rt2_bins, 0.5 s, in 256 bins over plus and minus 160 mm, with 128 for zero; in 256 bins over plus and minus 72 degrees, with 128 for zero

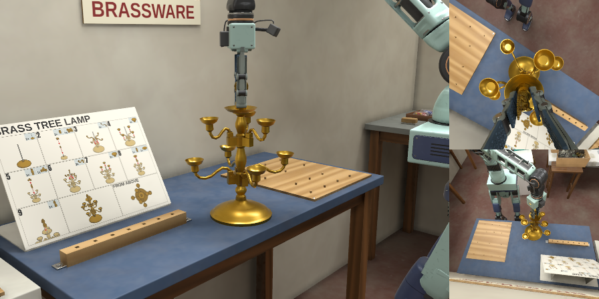R 470 324 304, 0 0 -100, -68 73 0, 27. Base. Camera -264 1295 460, 61 -76 -23, -78 -63 -1

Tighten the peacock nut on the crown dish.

0 128 128 128 128 128 28 220 128 128 128
